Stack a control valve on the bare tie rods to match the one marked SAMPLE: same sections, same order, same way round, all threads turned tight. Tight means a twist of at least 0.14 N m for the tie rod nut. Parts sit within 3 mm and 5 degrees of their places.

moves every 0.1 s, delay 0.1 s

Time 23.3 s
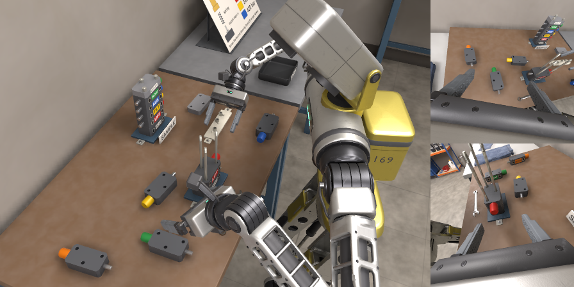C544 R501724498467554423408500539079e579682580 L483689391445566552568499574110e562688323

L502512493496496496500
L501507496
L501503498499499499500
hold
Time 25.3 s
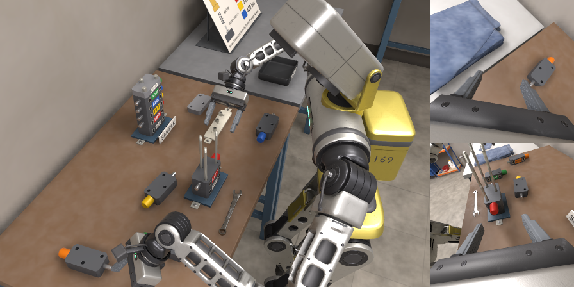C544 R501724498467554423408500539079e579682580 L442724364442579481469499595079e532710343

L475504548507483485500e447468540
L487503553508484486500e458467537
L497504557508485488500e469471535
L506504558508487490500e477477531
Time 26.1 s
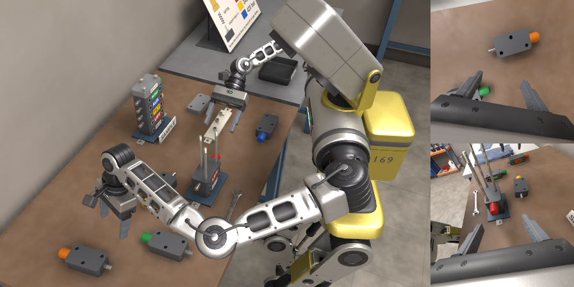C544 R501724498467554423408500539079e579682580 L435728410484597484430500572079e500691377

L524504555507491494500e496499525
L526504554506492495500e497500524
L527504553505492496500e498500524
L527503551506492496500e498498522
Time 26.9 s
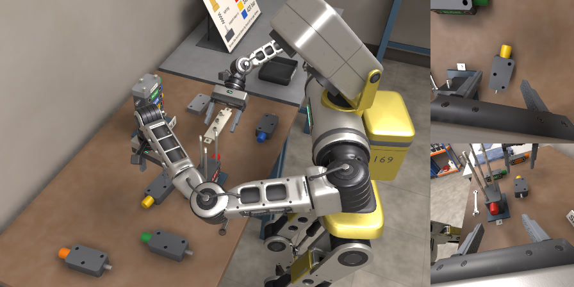C544 R501724498467554422408500539079e579682580 L456731455499600498415500553079e498691398

hold
hold
L500510499500500499500
L500519498500501499500
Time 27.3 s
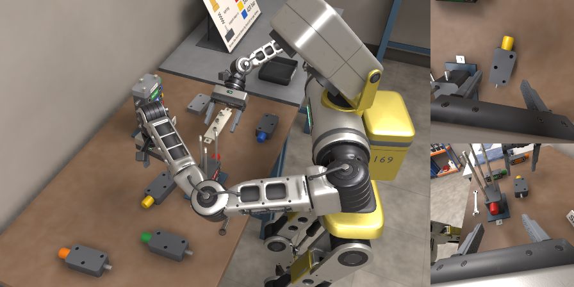C544 R501724498467554423408500539079e579682580 L457731457499600500414500552079e498691399

L500525497
L500526497501500500500
L500526499
L500523500
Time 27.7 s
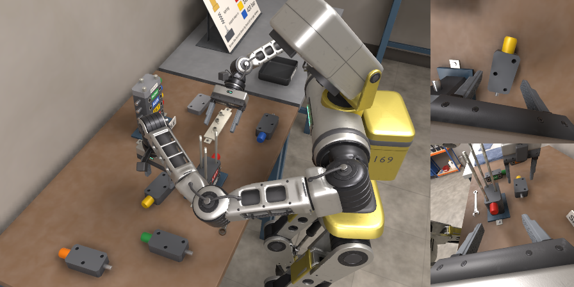C544 R501724498467554422408500539079e579682580 L458742457500600500415500552079e499696398

L500520500
L500517500
L500511500
hold
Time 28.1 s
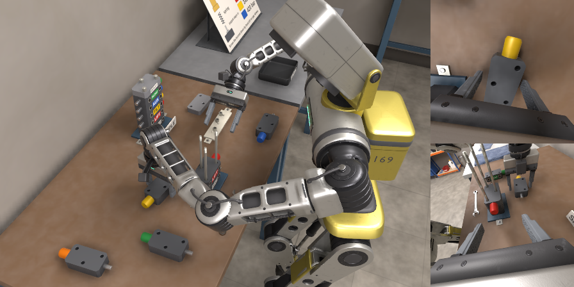C544 R501724498467554423408500539079e579682580 L458751457500600500415500552079e501700399

hold
hold
L500500500500500500463
hold
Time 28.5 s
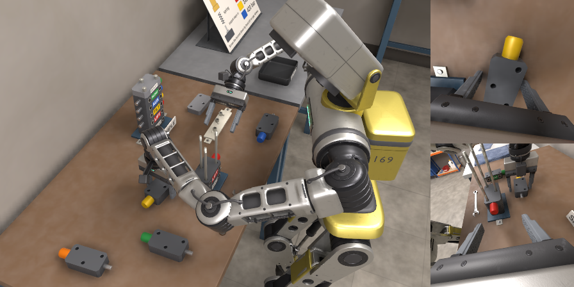C544 R501724498467554423408500539079e579682580 L458752456500600500415500552078e501700399

hold
hold
L500494500
L500484500
L499474500500507500500
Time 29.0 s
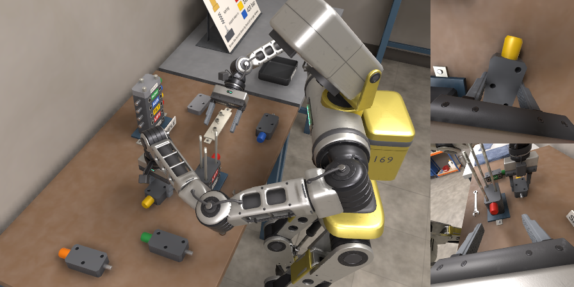C544 R501724498467554422408500539079e579682580 L458752456501600500415500552056e501700399

L499469500500518500500
L498473499500529500500
L497485498500538501500
L497496498500544501500
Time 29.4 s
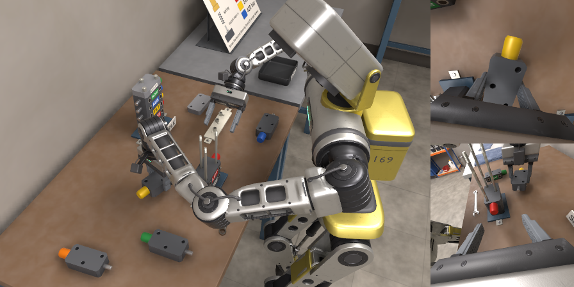C544 R501724498467554422408500539079e579682580 L457742456501600500431501573056e499694398

L497500499500546500500
L497498499500545500500
L499497500501545501500
L500498500501545501500
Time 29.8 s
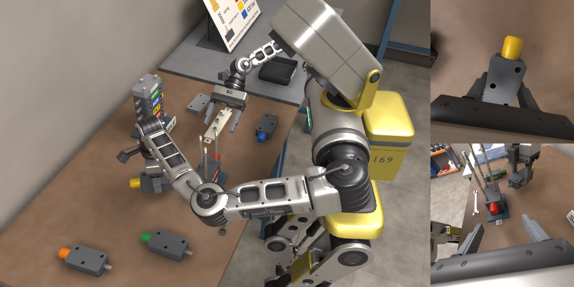C544 R501724498467554423408500539079e579682580 L456742455501600500493500600056e498691397

L500498500500546500500
L500498501500546500500
L502497502500545501500
L502496501500545501500
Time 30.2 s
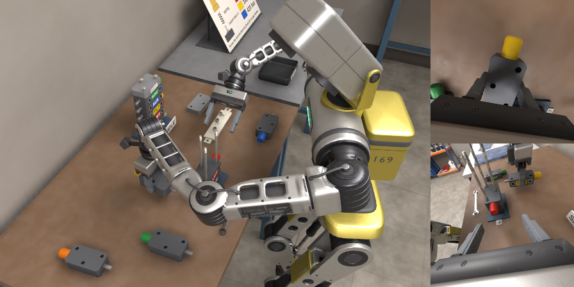C544 R501724498467554423408500539079e579682580 L456743456501600500560499580056e497689397

L502495501500546500500
L502494501501546500500e499499500
L502494501501545500500e499498499
L502497501500543500500
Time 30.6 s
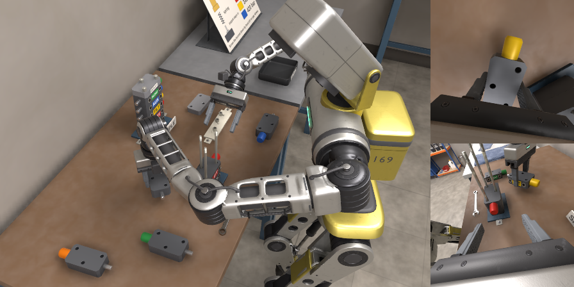C544 R501724498467554422408500539079e579682580 L456742456500600500598500522056e497688396

L502502501500541500500
L503510501500530500500
L501518500500514500500
L501519500
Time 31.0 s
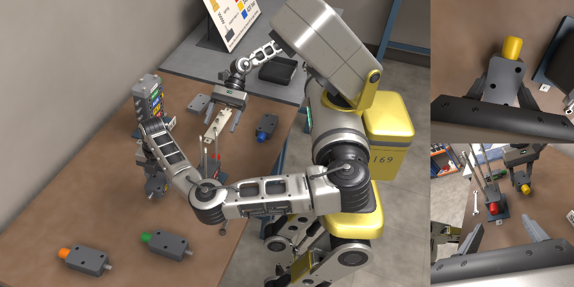C544 R501724498467554422408500539079e579682580 L457745457500600500593500464056e497688396

L501513500
L500505500
hold
hold
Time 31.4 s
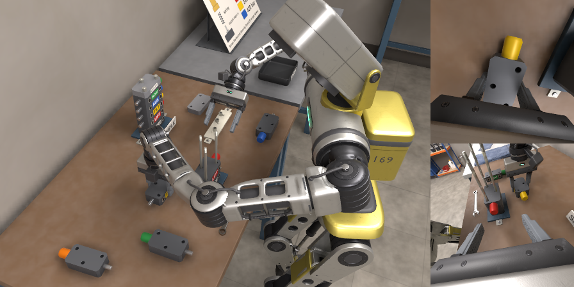C544 R501724498467554423408500539079e579682580 L457752456500600500592499461056e498691397

hold
L500497500
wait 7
L500500500500500500523
hold
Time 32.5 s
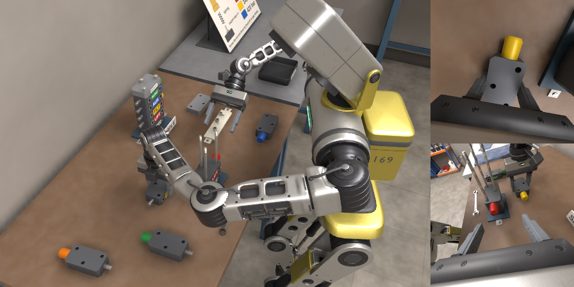C544 R501724498467554422408500539079e579682580 L457752456500600500592499461056e498691397

hold
hold
L501501500501500499500
L501501500505500498500
L501501500510500496500
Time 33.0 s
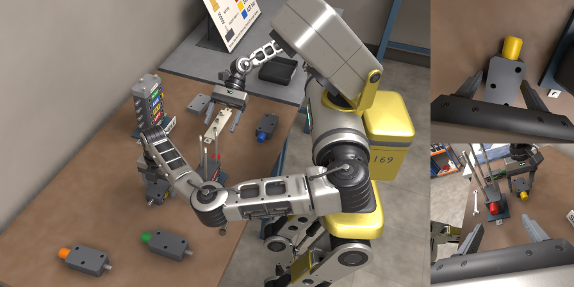C544 R501724498467554423408500539079e579682580 L457752457501600500592499461079e498691397

L501500499516500493500
L501499500521500491500
L500498501523500490500
L500498501524500490500
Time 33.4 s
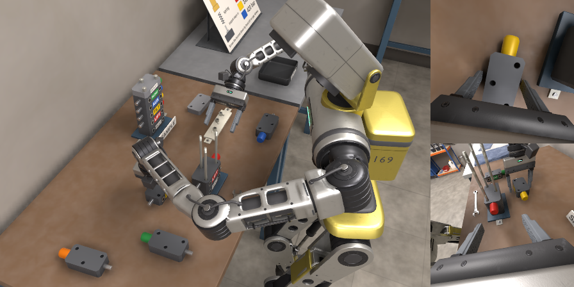C544 R501724498467554422408500539079e579682580 L458752457510597523592500461079e499695389

L500497500524500490500
L500496499524500490500
L500496499524500490500
L500496499522500490500
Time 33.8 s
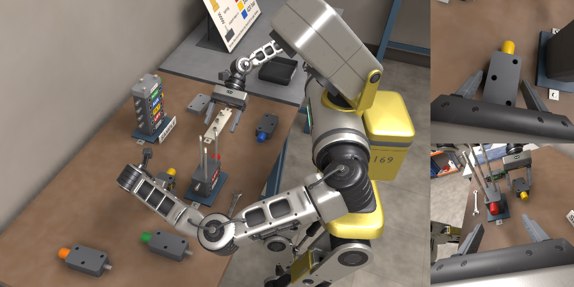C544 R501724498467554422408500539079e579682580 L458750457524579556592500461079e503702383

L500497500516501493500
L500498500511501496500
L500499500505500497500
hold
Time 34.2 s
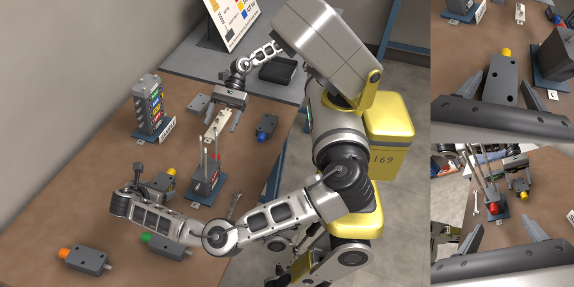C544 R501724498467554423408500539079e579682580 L457749456532559574592500460079e505706385

L500499501500500500500
L500500500
L500500499500500500463
hold
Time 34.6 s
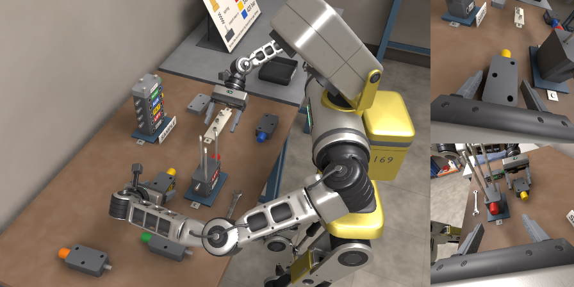C544 R501724498467554423408500539079e579682580 L457749456532557575592500461079e504706385

hold
hold
L501498500
L501489500
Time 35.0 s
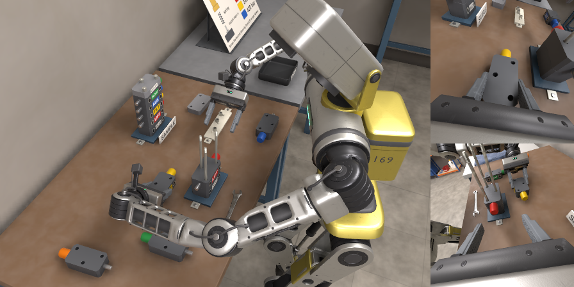C544 R501724498467554423408500539079e579682580 L457749456532557575592500461056e505706385

L501478500
L501462501
L504452499
L509445498
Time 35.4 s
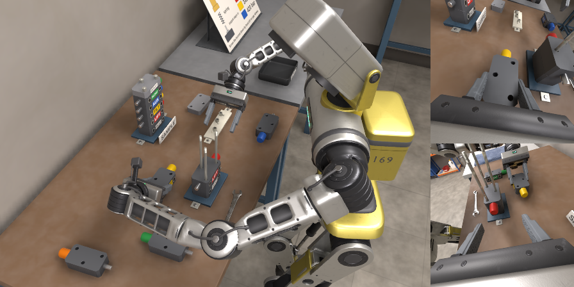C544 R501724498467554422408500539079e579682580 L458741456532559574592499461056e504704382

L513442498
L516442498
L516442499502500499500
L515443498
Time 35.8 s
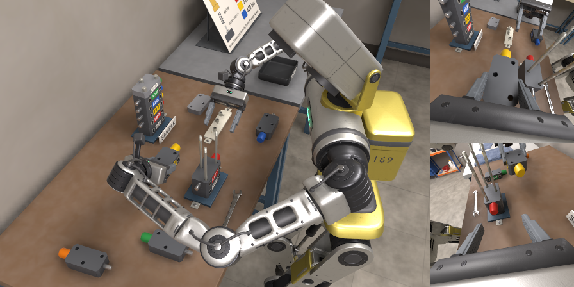C544 R501724498467554422408500539079e579682580 L463717455532558574592499461056e503698373

L514447498
L511459499
L507472499
L503486499
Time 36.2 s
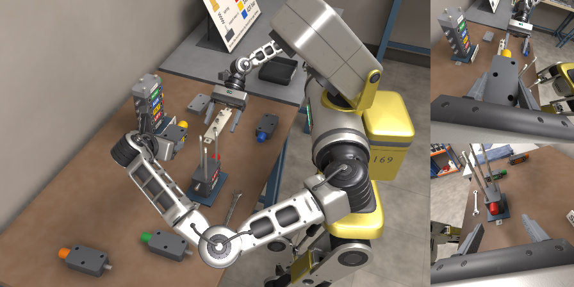C544 R501724498467554422408500539079e579682580 L469696455532558575592499461056e502691370

hold
hold
L508498502
L517498504
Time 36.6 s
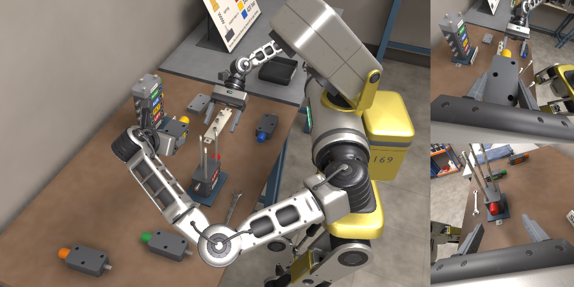C544 R501724498467554422408500539079e579682580 L470693455532558575592499461056e502689370

L525499507
L529499508
L531499509
L531499509501499499500
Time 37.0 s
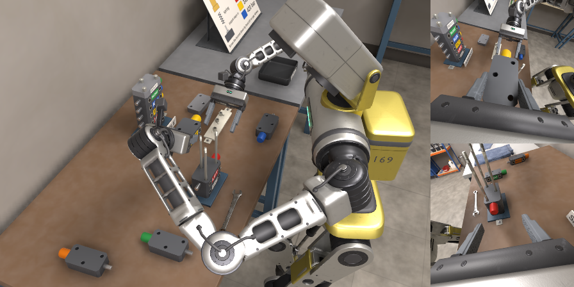C544 R501724498467554422408500539079e579682580 L480694458532558575592500461056e504692366

L526499507
L519499505
L510498503
hold
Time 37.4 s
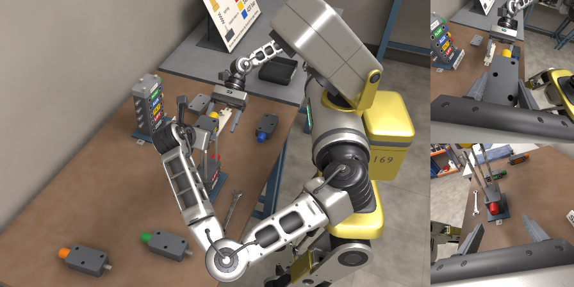C544 R501724498467554422408500539079e579682580 L491694462532558575592499462056e506694364

L500497499
hold
L500498499
hold
L500500500502500500500
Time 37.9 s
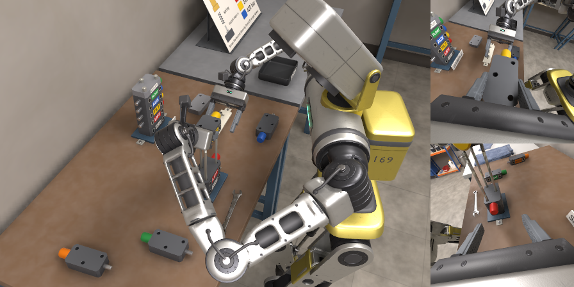C544 R501724498467554422408500539079e579682580 L492694462532558575592499462056e506695364

L500501500
L500501499
L500502499
L501502500
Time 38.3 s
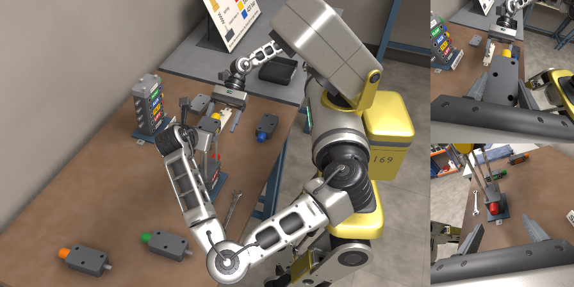C544 R501724498467554422408500539079e579682580 L492696462532557576592500462056e507695363

L501502500
L500501500
L500500499
hold
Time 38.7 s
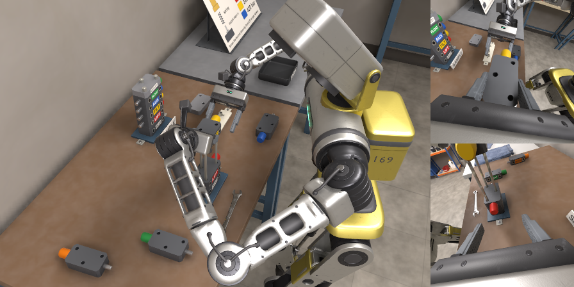C544 R501724498467554423408500539079e579682580 L492698462532557576592500462056e507697363

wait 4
L501496500
hold
hold
hold
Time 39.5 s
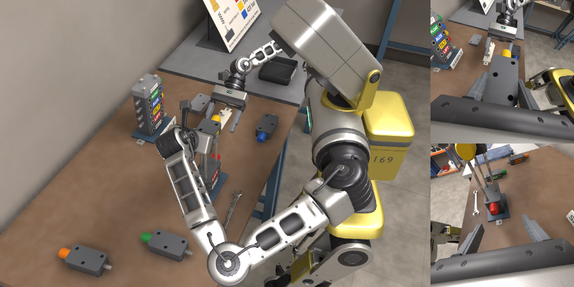C544 R501724498467554422408500539079e579682580 L492698462532557576592500462056e507697363

L500508500
L500520500
L500530500
L500533500
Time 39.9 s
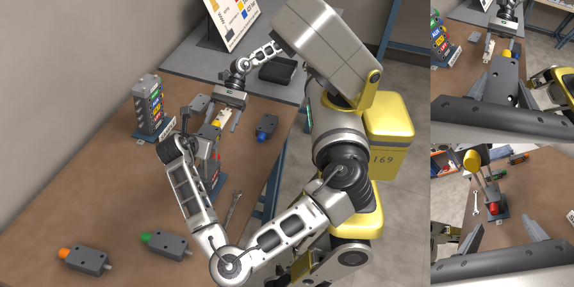C544 R501724498467554423408500539079e579682580 L492704462532557576592500461056e508699363

L501535499
L501534500
L500530500
L501525500
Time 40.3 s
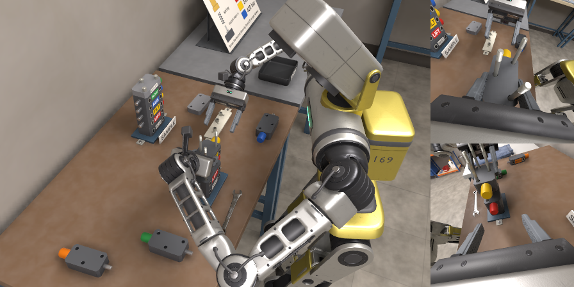C544 R501724498467554423408500539079e579682580 L492720462532557576592500462056e513706362

L501517500
L501510500
L501503500
hold
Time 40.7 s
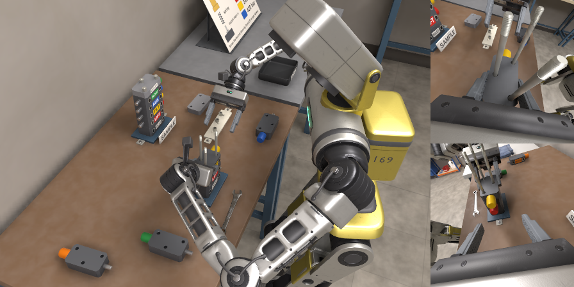C544 R501724498467554423408500539079e579682580 L492728462532557576592500462056e515710362

hold
L500498499
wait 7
L500500500500500500523
hold
hold
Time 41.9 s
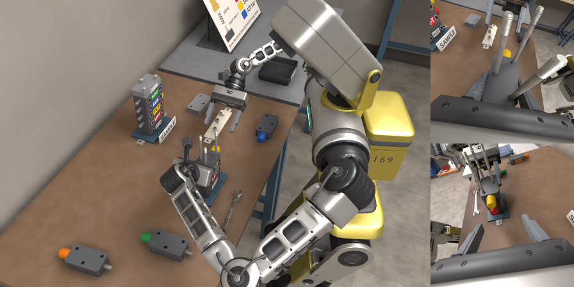C544 R501724498467554422408500539079e579682580 L492728462532557576592500462071e515710362

hold
L500500498
L498494493
L494488485
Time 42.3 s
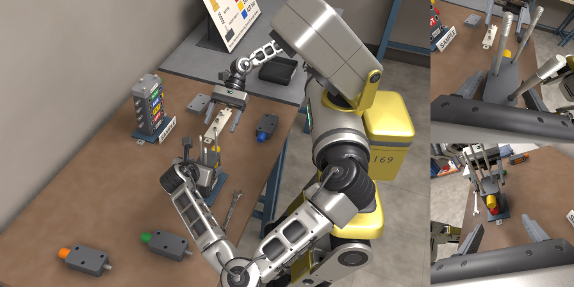C544 R501724498467554423408500539079e579682580 L492728462532557576592500462079e515710362

L490482476
L488478469
L488480463
L489485458
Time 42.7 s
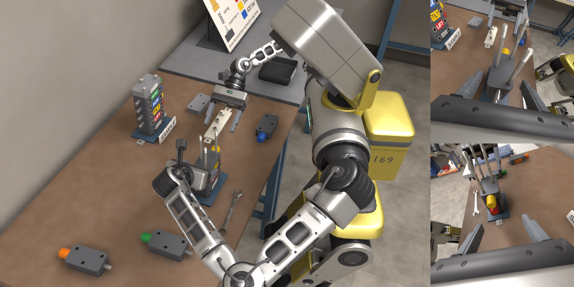C544 R501724498467554422408500539079e579682580 L488720452531557576592500462079e516705356

L492491455
L495496456
L497499465
L498500477
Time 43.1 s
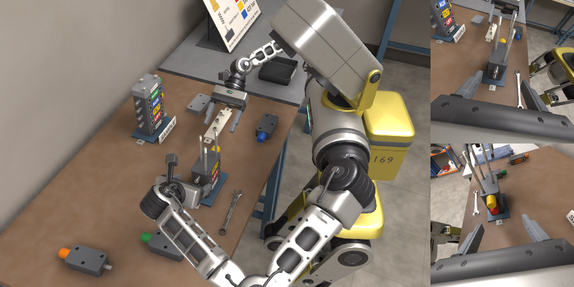C544 R501724498467554422408500539079e579682580 L485716432531557576592500462079e522701346

L499500489
hold
hold
hold
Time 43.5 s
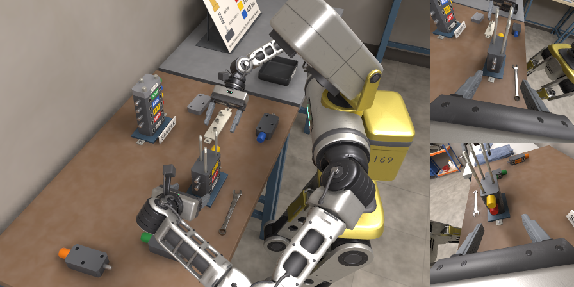C544 R501724498467554422408500539079e579682580 L484716426532557576592500462079e524700343

hold
hold
L500501500
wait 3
B495500496
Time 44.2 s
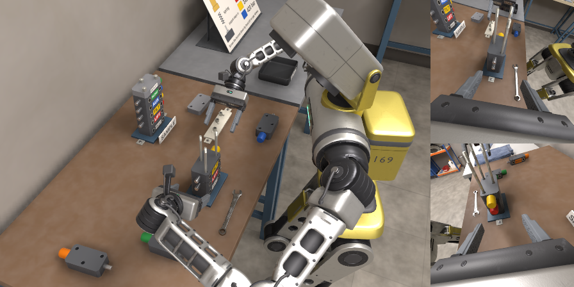C544 R501724498467554423408500539079e579682580 L484716426532557576592500462079e524700343

B482500488
B466501478
L502498501 B455501471
R502499500 B453501469
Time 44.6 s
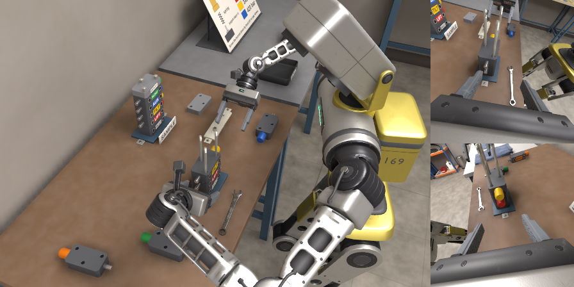C544 R513724501463554424410500544079e591682579 L493716430536557574590499457079e528700345

B461501474
B475501483
L498501499
R498501500
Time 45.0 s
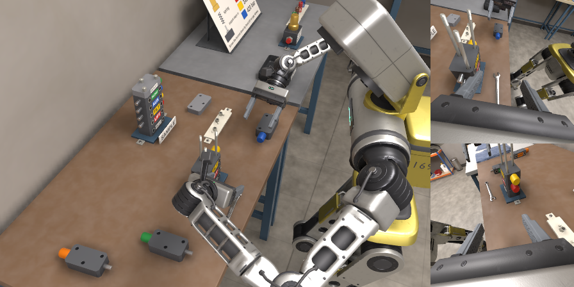C544 R533724505458554427413500550079e618682577 L507716435540557572587500451079e537700348

hold
L501500500
hold
hold
